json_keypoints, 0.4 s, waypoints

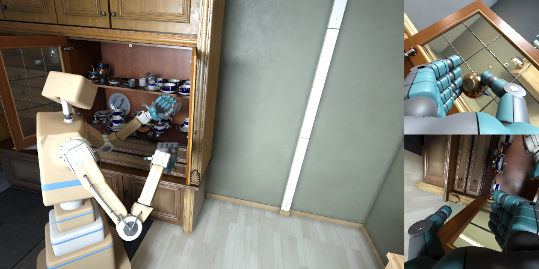R 533 -116 901, 48 73 -48, 21 44 87, 97, tips 0 -64 180, 43 58 183, 14 58 183, -14 58 183, -43 58 183. L 643 90 1148, 46 -73 50, -41 -67 -61, 46, tips 0 36 179, 43 -36 183, 14 -36 183, -14 -36 183, -43 -36 183. Camera 13 -1235 1618, 50 76 -41, 85 -53 6
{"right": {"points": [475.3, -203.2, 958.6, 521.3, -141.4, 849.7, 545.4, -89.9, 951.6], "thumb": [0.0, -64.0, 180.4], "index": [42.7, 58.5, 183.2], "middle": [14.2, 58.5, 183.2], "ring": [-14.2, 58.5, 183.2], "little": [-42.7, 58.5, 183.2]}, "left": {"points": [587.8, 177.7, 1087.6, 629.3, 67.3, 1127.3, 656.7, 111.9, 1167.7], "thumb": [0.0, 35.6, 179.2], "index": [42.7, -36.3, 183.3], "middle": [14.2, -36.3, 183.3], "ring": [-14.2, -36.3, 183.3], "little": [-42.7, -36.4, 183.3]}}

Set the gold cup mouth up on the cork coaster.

{"right": {"points": [498.9, -167.9, 1008.1, 554.4, -75.5, 933.3, 562.7, -57.1, 1037.6], "thumb": [0.0, -55.5, 180.4], "index": [42.7, 55.0, 183.2], "middle": [14.2, 55.0, 183.2], "ring": [-14.2, 55.0, 183.2], "little": [-42.7, 55.0, 183.2]}, "left": {"points": [561.8, 149.9, 1045.7, 597.2, 49.4, 1106.6, 622.3, 86.7, 1131.8], "thumb": [0.0, 30.0, 178.1], "index": [42.7, -33.7, 182.9], "middle": [14.2, -33.7, 182.9], "ring": [-14.2, -33.7, 182.9], "little": [-42.7, -33.8, 182.9]}}
